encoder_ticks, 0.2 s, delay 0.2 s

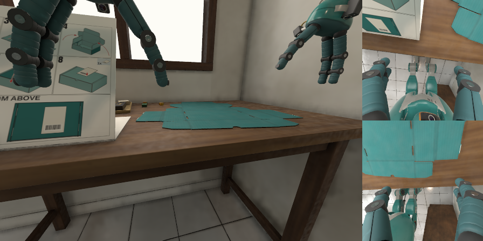R joints 140 122 -96 111 -64 94 -58, 390 -431 140, 4 22 -98, -20 -96 -22, 126, tips 0 -75 146, 12 74 147, -12 74 147. L joints 116 40 -52 118 -79 109 15, 372 13 117, 0 0 -100, 0 -100 0, 126, tips 0 75 145, 12 -74 147, -12 -74 147. Torso joints 335. Base. Head -18 16. Camera 178 -29 103, 91 -30 -28, -31 -95 0
3639,3432,961,3314,1322,3121,1389,126,0,-75,146,12,74,147,-12,74,147,3364,2507,1455,3388,1151,3288,2217,126,0,75,145,12,-74,147,-12,-74,147,335,0,0,2048,1842,2230

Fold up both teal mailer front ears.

3632,3432,950,3314,1317,3105,1382,108,0,-62,146,12,61,147,-12,61,147,3409,2504,1404,3355,1160,3246,2195,108,0,63,146,12,-61,147,-12,-61,147,336,0,0,2048,1842,2230
